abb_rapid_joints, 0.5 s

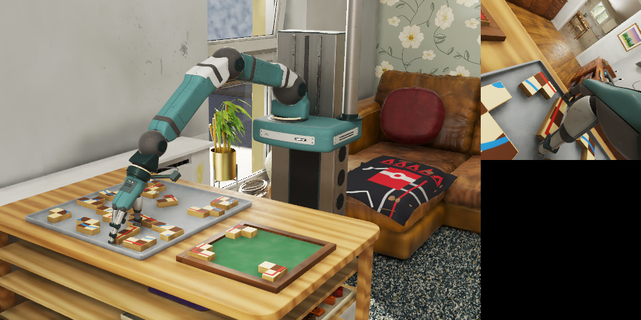R joints 3 65 62 15 -14, 802 -37 24, 2 -15 -99, 99 14 0, 66, tips 15 -8 124, 15 102 125, 6 44 74. Torso joints 561. Base. Camera 1786 1024 610, -79 -56 -27, -58 82 0
MoveAbsJ [3.3,64.7,62.3,15.2,-14.0], vmax, fine, tool0;
g_MoveTo 65.8;
Set_thumb [14.9,-8.2,124.0];
Set_index [15.3,101.6,125.0];
Set_middle [6.1,43.7,74.0];
Set_torso [561.0];
Set_base [0.0,0.0,0.0];

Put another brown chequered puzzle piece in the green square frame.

g_MoveTo 44.3;
Set_thumb [15.1,3.3,125.8];
Set_index [15.4,90.5,126.7];
Set_middle [6.0,43.7,72.0];
